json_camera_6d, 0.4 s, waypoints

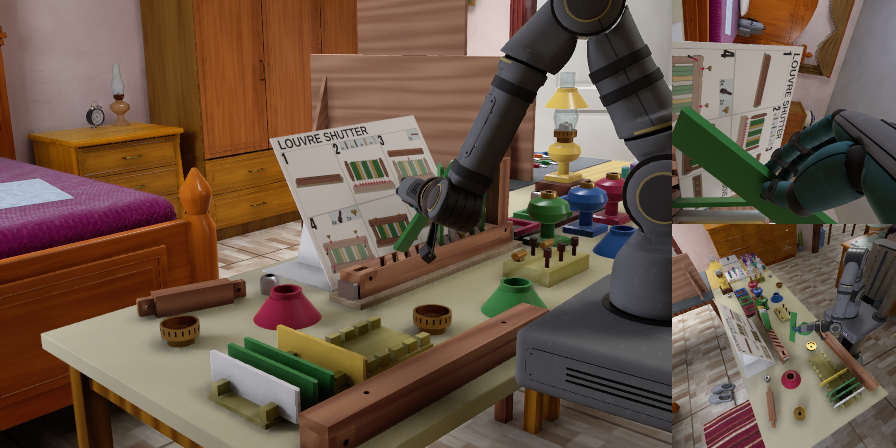R 147 -31 1286, 34 24 91, -71 -57 41, 2, tips 13 32 104, 20 47 106, 6 47 106. Base. Camera 479, -3 -97 -25
{"arm": {"position": [0.147, -0.031, 1.286], "rotation": [-0.616, 0.787, 0.026, -0.710, -0.570, 0.414], "gripper": 0.002, "thumb": [0.013, 0.032, 0.104], "index": [0.020, 0.047, 0.106], "middle": [0.006, 0.047, 0.106]}, "base": [0.000, 0.000, 0.000]}

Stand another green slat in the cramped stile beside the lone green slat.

{"arm": {"position": [0.157, -0.044, 1.362], "rotation": [-0.361, 0.932, 0.018, -0.906, -0.355, 0.229], "gripper": 0.000, "thumb": [0.014, 0.043, 0.100], "index": [0.019, 0.041, 0.104], "middle": [0.005, 0.040, 0.103]}, "base": [0.000, 0.000, 0.000]}
